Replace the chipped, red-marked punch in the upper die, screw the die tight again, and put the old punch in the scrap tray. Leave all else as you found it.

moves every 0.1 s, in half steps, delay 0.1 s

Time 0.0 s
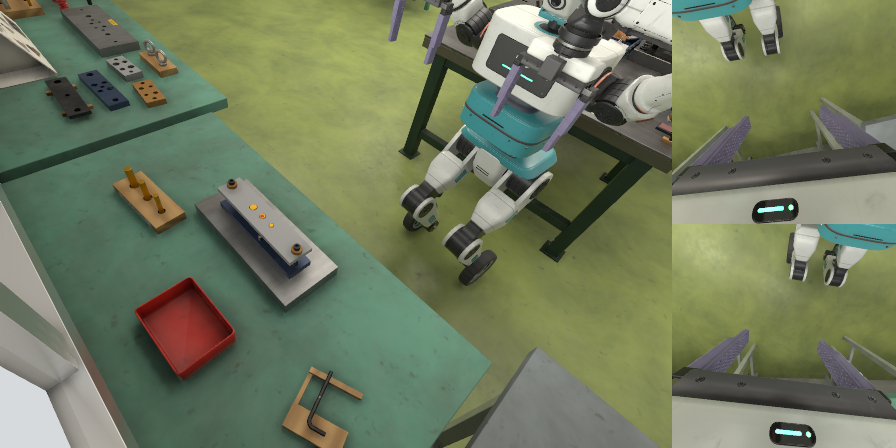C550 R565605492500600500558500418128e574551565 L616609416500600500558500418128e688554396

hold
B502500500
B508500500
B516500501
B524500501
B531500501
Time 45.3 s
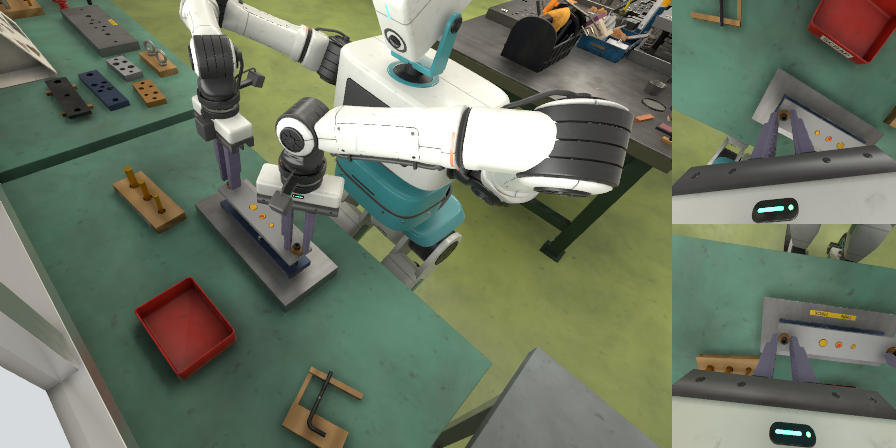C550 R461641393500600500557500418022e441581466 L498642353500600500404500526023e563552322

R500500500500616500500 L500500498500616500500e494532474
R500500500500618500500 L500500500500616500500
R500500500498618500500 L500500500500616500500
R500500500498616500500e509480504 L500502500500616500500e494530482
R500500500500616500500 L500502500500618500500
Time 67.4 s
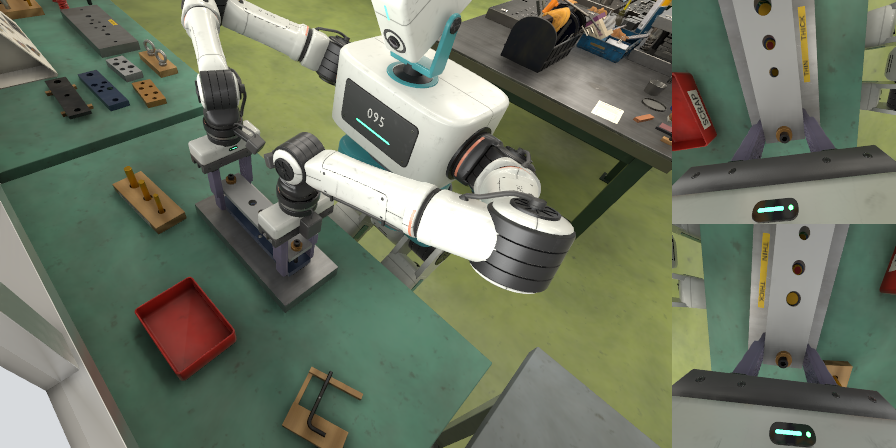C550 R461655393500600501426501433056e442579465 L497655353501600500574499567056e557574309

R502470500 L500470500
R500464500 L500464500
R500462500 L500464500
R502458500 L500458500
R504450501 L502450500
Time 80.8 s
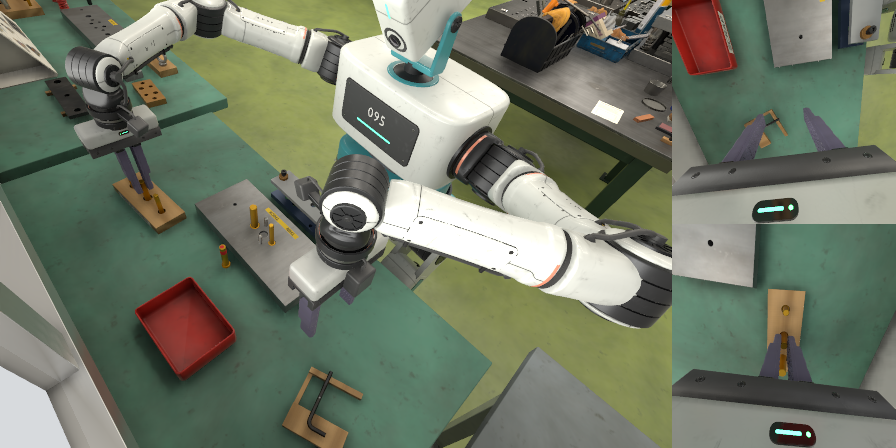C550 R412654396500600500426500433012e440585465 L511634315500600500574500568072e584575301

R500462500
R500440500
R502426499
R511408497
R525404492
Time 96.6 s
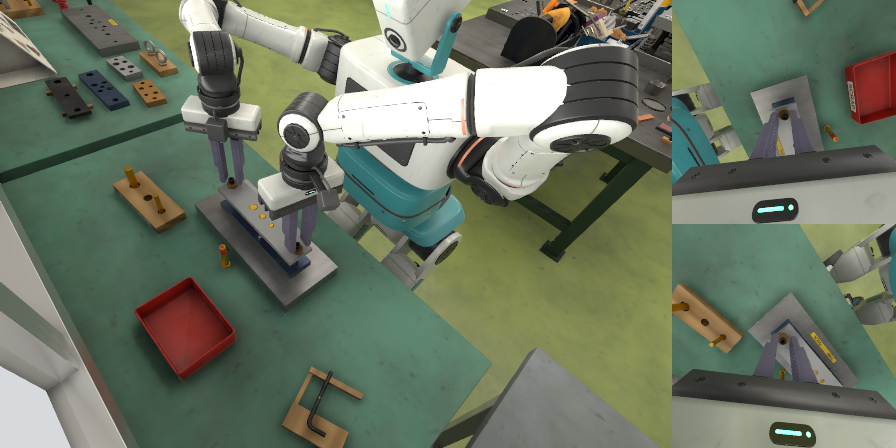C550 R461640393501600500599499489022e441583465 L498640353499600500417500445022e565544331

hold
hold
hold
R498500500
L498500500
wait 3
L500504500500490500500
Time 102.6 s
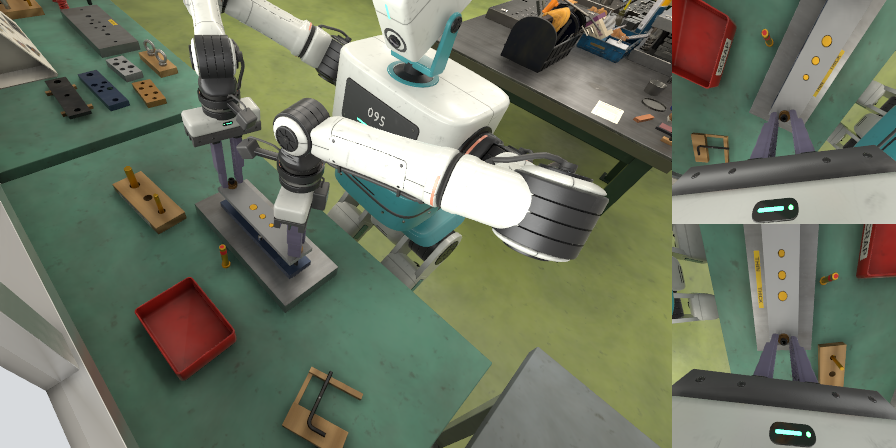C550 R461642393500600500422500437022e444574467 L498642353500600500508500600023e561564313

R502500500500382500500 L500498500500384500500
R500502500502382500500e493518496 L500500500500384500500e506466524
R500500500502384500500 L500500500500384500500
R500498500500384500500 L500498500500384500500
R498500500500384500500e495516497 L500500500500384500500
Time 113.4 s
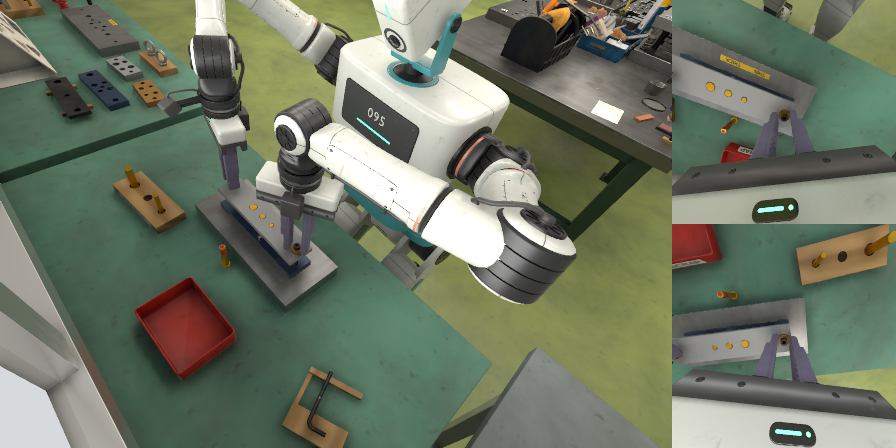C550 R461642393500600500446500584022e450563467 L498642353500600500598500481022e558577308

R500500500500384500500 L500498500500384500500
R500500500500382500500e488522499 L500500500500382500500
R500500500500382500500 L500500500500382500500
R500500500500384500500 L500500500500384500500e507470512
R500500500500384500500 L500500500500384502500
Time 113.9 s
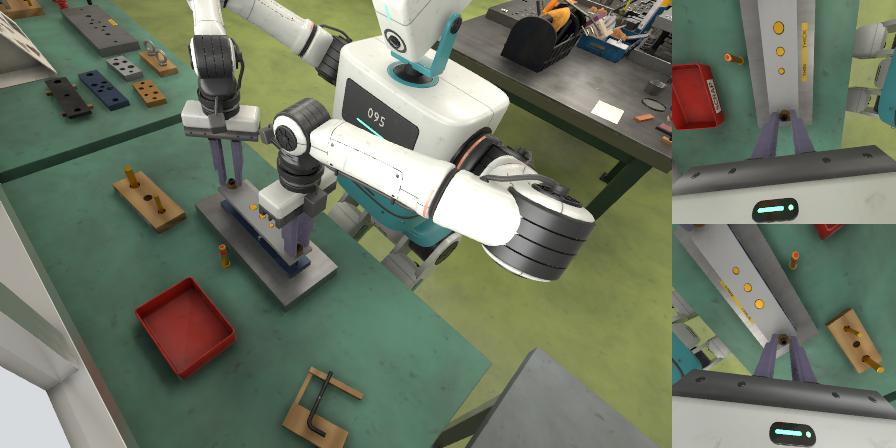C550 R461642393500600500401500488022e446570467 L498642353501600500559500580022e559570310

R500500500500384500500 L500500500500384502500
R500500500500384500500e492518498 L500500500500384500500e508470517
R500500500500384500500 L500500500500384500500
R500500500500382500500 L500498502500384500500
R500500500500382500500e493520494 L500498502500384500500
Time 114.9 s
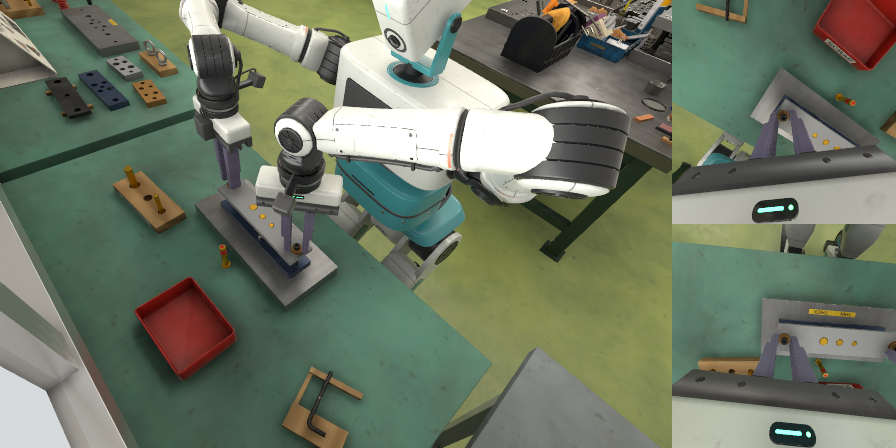C550 R461642393500600500570500429022e441582466 L498642353500600500400500497022e563553322

R500500500500390500478e497514497 L500498500500392500478e504464542
R500500500500426500500 L500500500500426500500
R500500500500466500500 L500500500500466500500
R500500500500490500500 L500500498500490500500
hold
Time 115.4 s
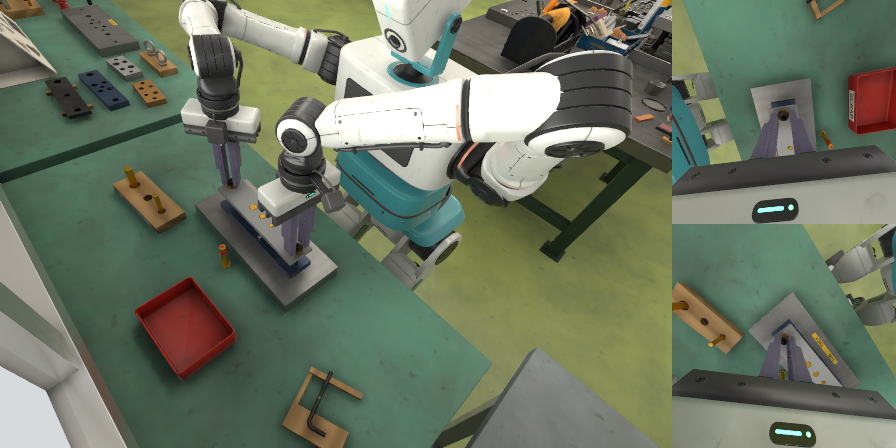C550 R461641393500600500600500491012e440585465 L498642353500600500425500434013e564545330

hold
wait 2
R500500500500548500500 L500500500498550500500
R500502500500598500500e505482505 L500500500498600500500
R500502500500616500500 L500500500500614500500
R500502500502616500500 L500500500502616500500
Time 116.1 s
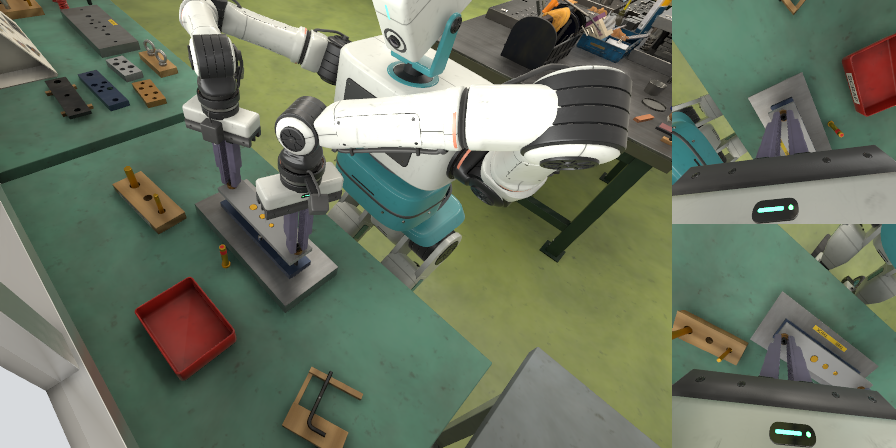C550 R461641393500600500589500455012e441583465 L498642353500600499406500466012e563549326

R500502500500616500500 L500500500502616500500
R500502500500618500500e507480504 L498500500500616500500
R500502500500618500500 L498500500500616500500
R500502500500616500500 L498500500500616500500e493530478
R500502500500616500500 L498500500500616500500
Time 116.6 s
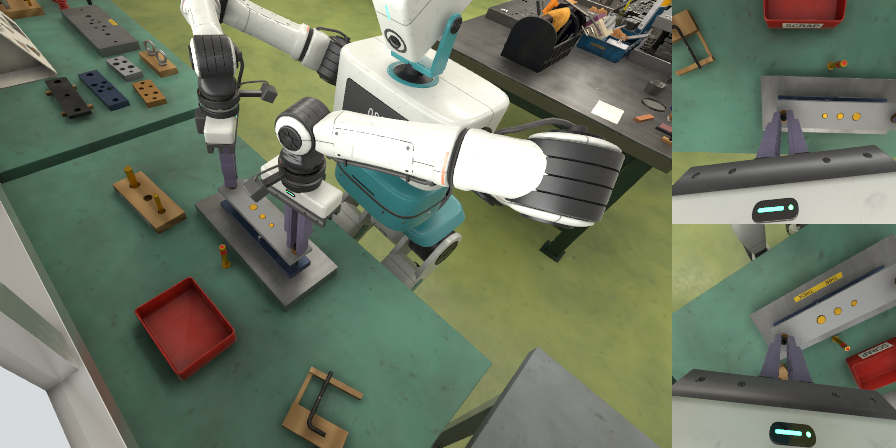C550 R461642393500600500499500400012e443578466 L498642353500600500428500570012e562559317

R500502500500616500500e510476502 L498500500502616500500
R500502500500616500500 L498500500502618500500
R500500500500618500500 L498500500500618500500e495524486
R500500500500618500500 L498500501500616500500
R500500500500616500500 L498500501500616500500
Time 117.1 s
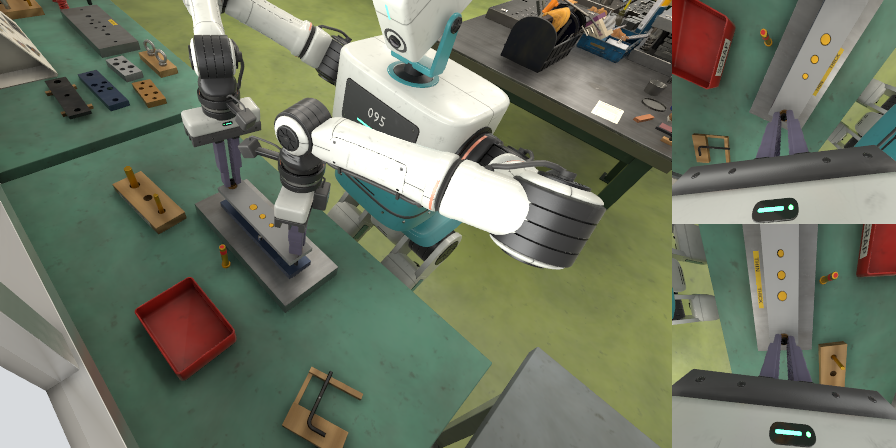C550 R461642394500600500409500457012e445572467 L498642353500600500532500595012e560567312

R500500500500616500500e512474501 L498500501502616500500
R500500500500616500500 L498500501502616500500
R498500500500616500500 L498500501502618500500e496520493
R498502500500616500500e516472500 L500500502500618500500
R498502500500618502500 L500500502500616500500
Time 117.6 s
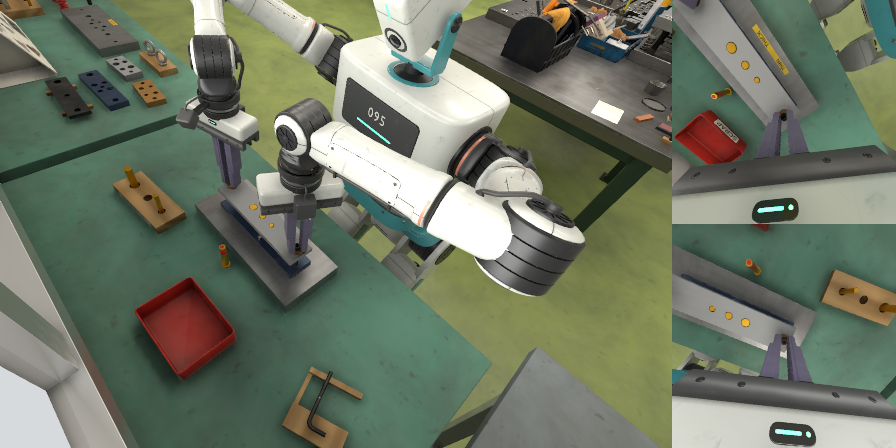C550 R461642393500600500422500562012e448566467 L498642353500600500599500513012e558574308

R498502500500618502500 L500500502500616500500
R498502500500616500500 L500500502500616500500
R498502500500616500500e524468494 L500500502500618498500
R498502500500616500500 L500500502500618498500e495518497
R498502500502610500510 L500500500500610500510
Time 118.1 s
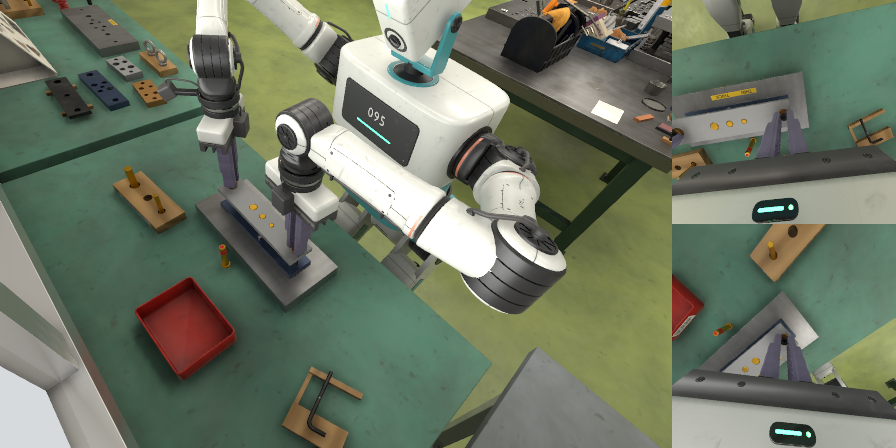C550 R461642393501600500522500597012e453558467 L498642353500600500555500417012e556581306

R498500500502574500500 L500500500500574500500
R498500500500526502500 L500500500500526500500
R498500500500462502500 L500500500500462500500
R498500500500408500500 L500500500500408500500e505480503
R500500500500386500500 L500500500500386500500
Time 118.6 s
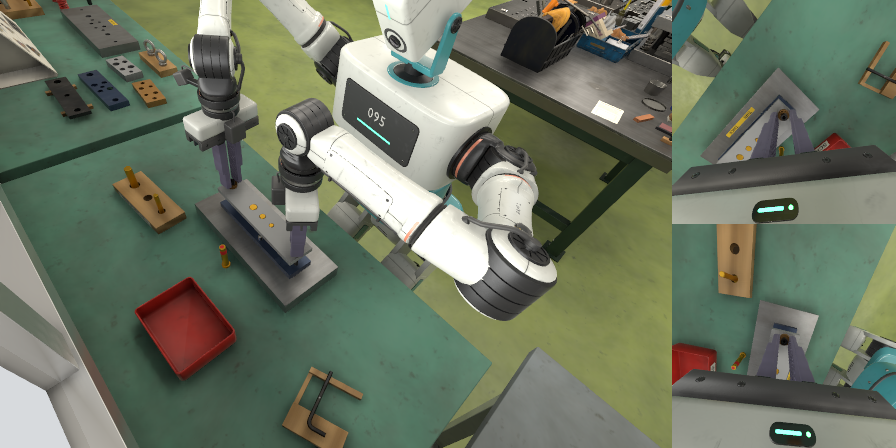C550 R461642393500600500561500580022e456555466 L498642353500600500516500401022e556584306

R500500500500382500500 L500500500500382500500
R500500500500382500500e483526504 L500500500502382500500e507476506
R500500500500384500500 L500500500502384500500
R502500500500384500500 L500500500500384500500
R500500500500384500500 L500500500500384500500e506476508
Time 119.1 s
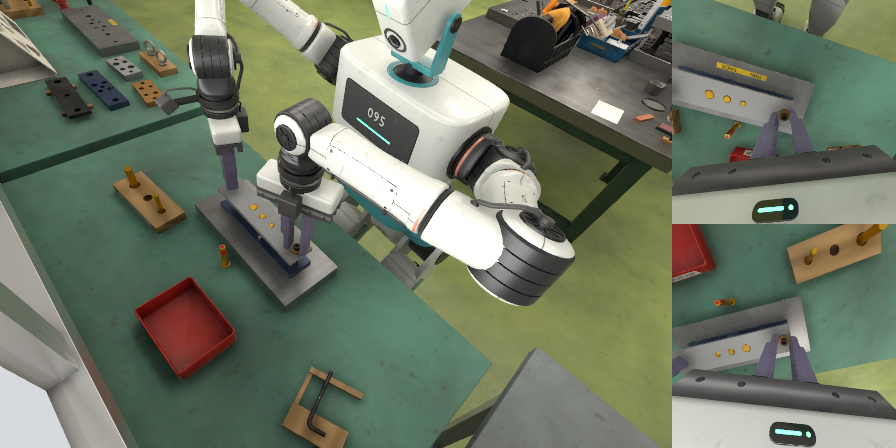C550 R461642393500600500456500590022e450563467 L498642353500600500596500471022e558577308

R500500500500384500500 L500500500500384500500
R500500500500382500500e487522501 L501500502500384500500
R500500500500382500500 L500500500500382500500
R500500500500384500500 L500500500500382500500e509470513
R500500500500384500500 L500500500500384500500
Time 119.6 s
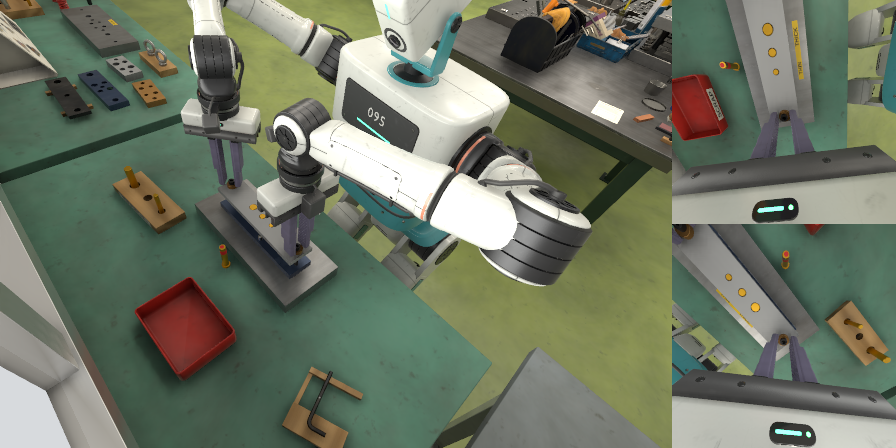C550 R461642393500600500400500499022e446570467 L498642353501600500568500573022e559571310

R500500500500384500500e492520500 L500498500500384502500
R500500500500384500500 L500500500500384502500
R502500500500384500500 L500500500500384500500e508466518
R500502500500382498500 L500498500500384500500
R500500500500382500500e495514497 L500498500500384500500
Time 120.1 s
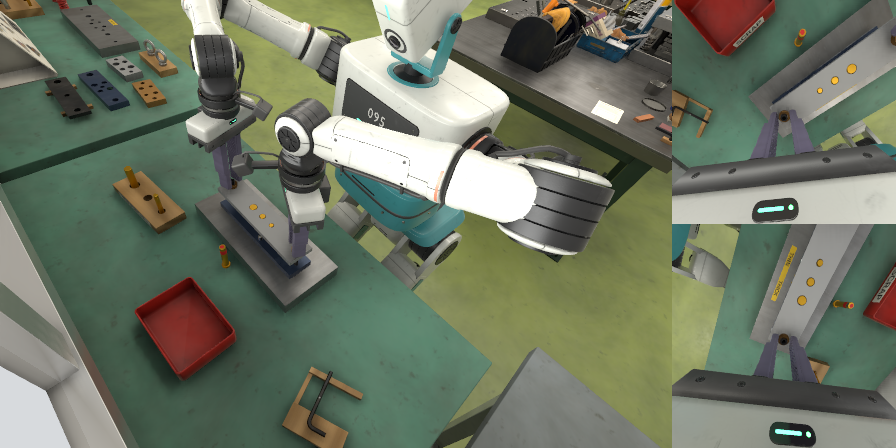C550 R461642393500600500457500410022e443577467 L498642353500600500464500593022e561562314

R500500500500384500500 L500500500500382500500
R500500500500384500500 L500500500500382500500
R500500500500384500500 L500500502500384500500e506464533
R500500500500384500500 L500500500500384500500
R500500500500382502500e497512495 L500498500500384500500
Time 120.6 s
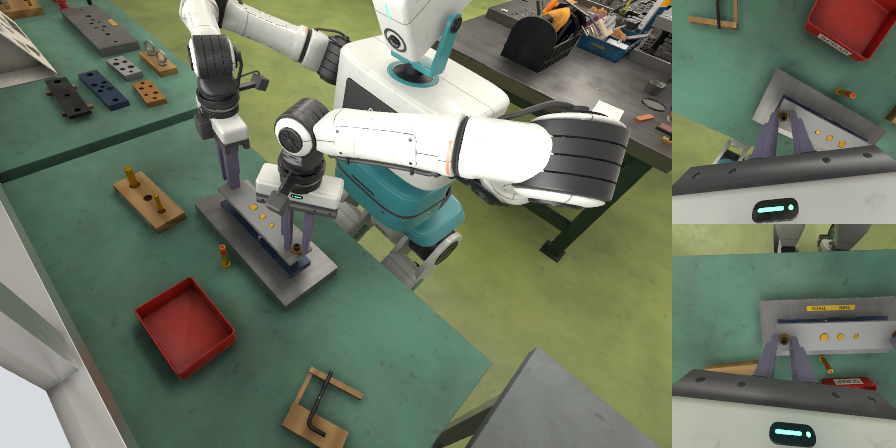C550 R461642393500600500562499422022e441582466 L498642353500600500400500508022e563553321

R500500500500390502478 L500500500500390500478
R500500500500426500500 L500500500500426500500
R500500500502466500500 L500500500500468500500
R500500500502490500500 L500500500500490500500
R500500500500498500500
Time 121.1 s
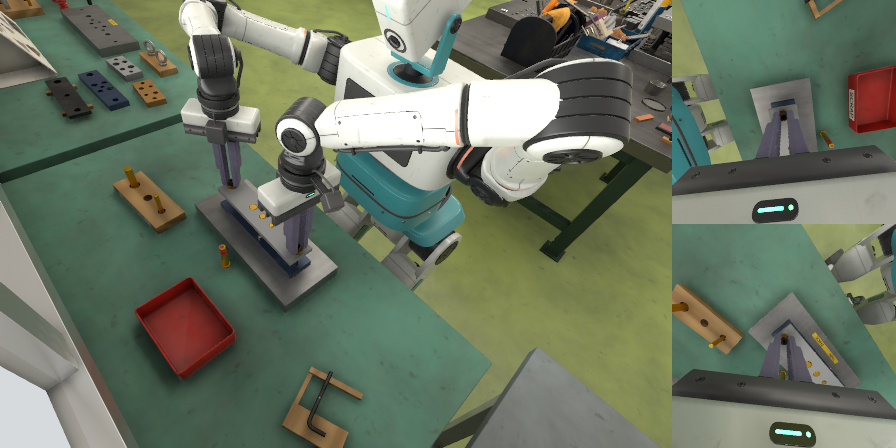C550 R461642393500600500599500490012e440585465 L498642353500600500424500435012e564547329

hold
hold
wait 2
R500500500500550500500 L500500500500550500500
R500500500500600500500e505482505 L500500500500600500500
R500500500500614500500 L500500500500614500500
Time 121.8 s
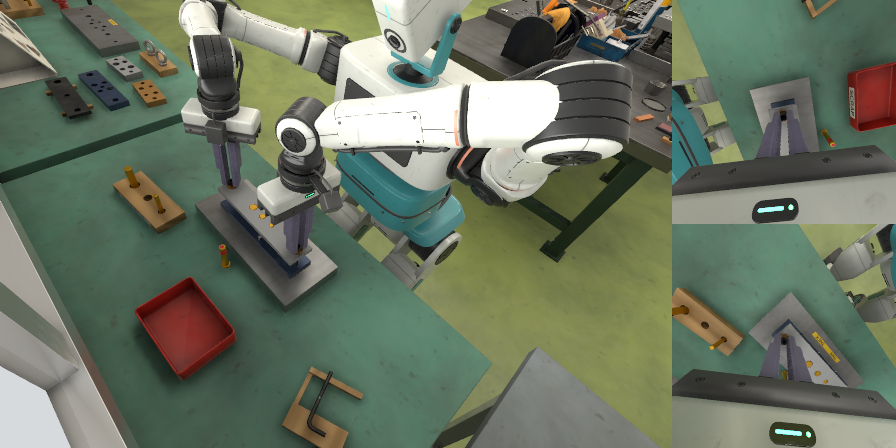C550 R461642393500600500597500476012e440585465 L498642353500600500416500446012e563548327

R500500500500616500500 L500500500500616500500e496532468
R500500500500618500500 L500500500500616500500
R500500500500616500500e505482503 L498500500500616500500
R500500500500616500500 L498500500500616500500
R500500500500616500500e508478502 L498500500502616500500
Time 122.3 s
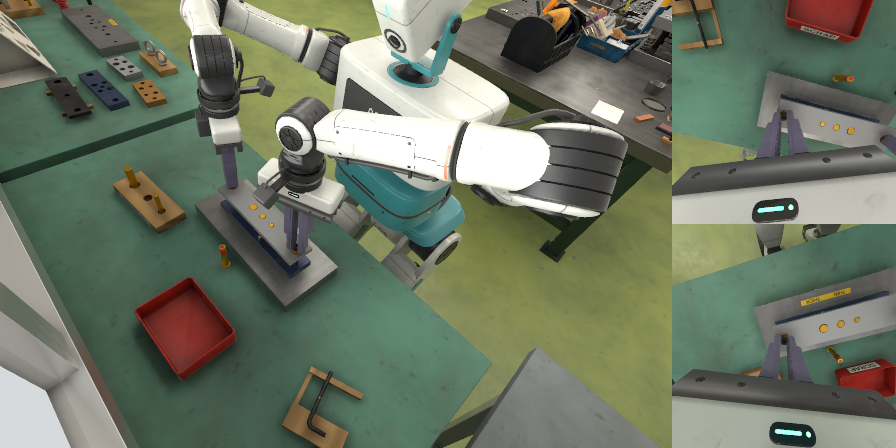C550 R461642393500600500521500402012e442580466 L498642353500600500415500552012e562557318

R500500500500616500500 L498500500502616500500
R500500500500618500500 L498500500500616500500e494528484
R500500500500618500500e510476502 L498500500500618500500
R500500500500616500500 L498500500500618500500
R500500500500616500500 L498500501502616500500
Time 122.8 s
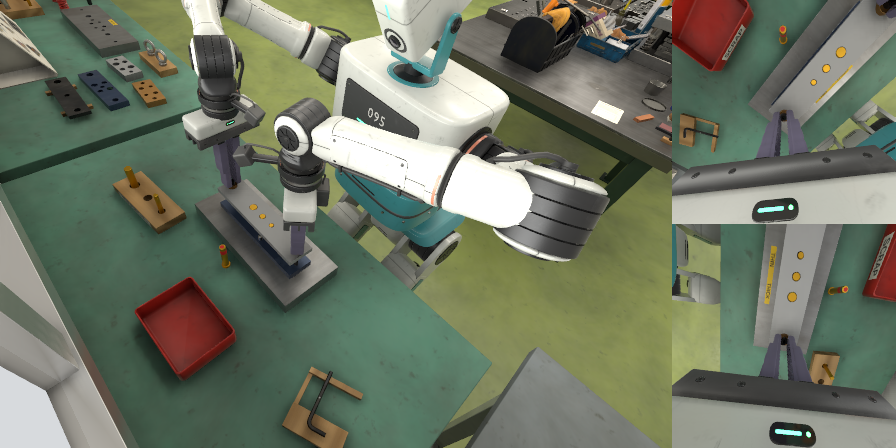C550 R461642393500600500421500438012e444574467 L498642353501600500509500600012e560566312

R500500500500618500500e512476501 L498500501502616500500
R500500500500618500500 L498500501502616500500e496522491
R500500500500616500500 L498500501502616500500
R500500500500616500500 L498500501500618500500
R500500500500616500500e516472500 L498500501500618500500
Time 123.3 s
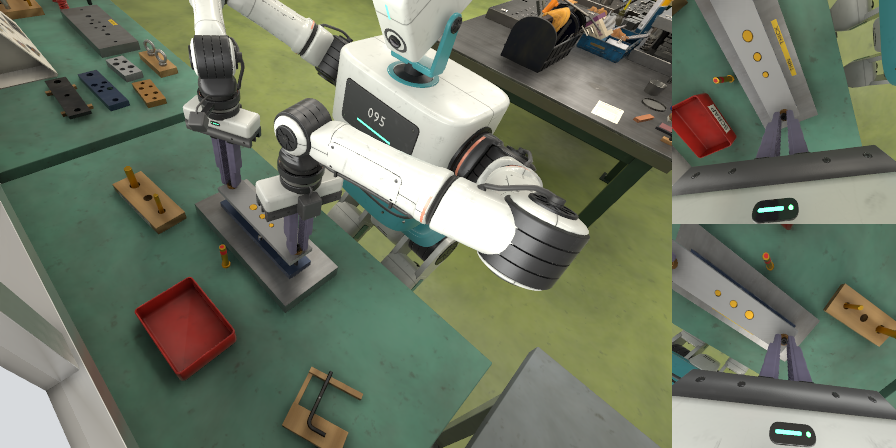C550 R461642393500600500410500544012e447568467 L498642352501600500593500536012e559573309

R500500500500618500500 L500500502502618500500
R498500500500618500500 L500500502502618500500e498518493
R500500500500616500500 L500500500500618500500
R500500500500618500500e524468494 L500500500500618500500
R500500500502618500500 L500500500500618500500
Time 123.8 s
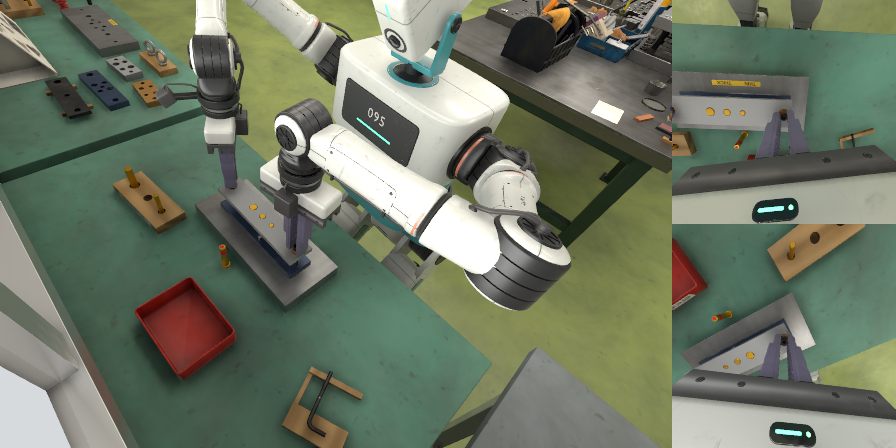C550 R461642393500600500500500600013e452561467 L498642353500600500573500431013e557580307

R500500500502610500510 L500502500500610500510
R500500500500574500509 L500502500500574500500e496508499
R500500500500534500500 L500502500500534500500
R500500500500512500500 L500502500500512500500
hold
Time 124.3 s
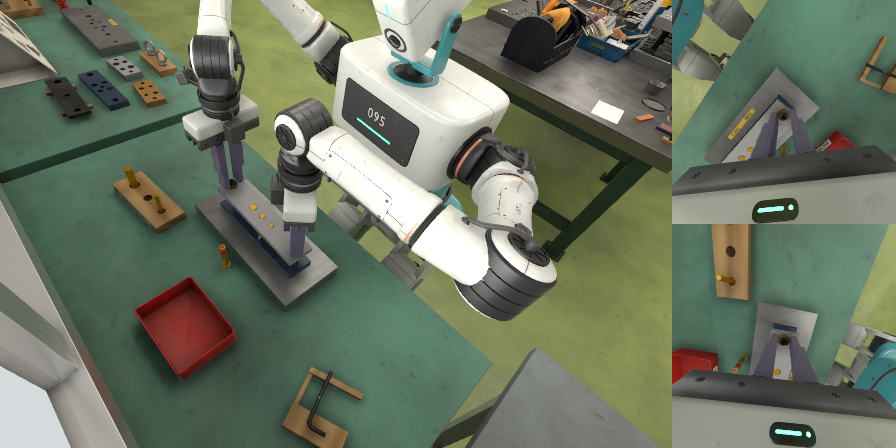C550 R461642393500600500571500570022e457554466 L498642353500600500502500400023e556584306

hold
hold
hold
R500462500498492500503 L501464496498492500500
R499430498497478497500 L502434490498480501500
R501440494489448495500 L507450479495450505500
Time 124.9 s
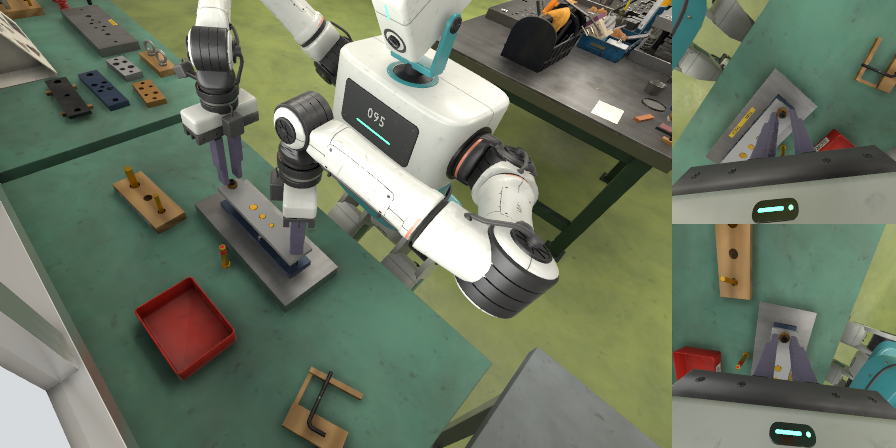C550 R461636393500600499569500572022e457554467 L498637352500600499505499400023e556583306

R503468488483418494500 L511484464492420506500
R501482488479406495500 L511500455492406508500e537478493
R499486487476404496500 L511504455493404511500
R501486488473404499500e477540527 L513504456495404513500
R502484486470404503500e480538528 L511504455494404515500
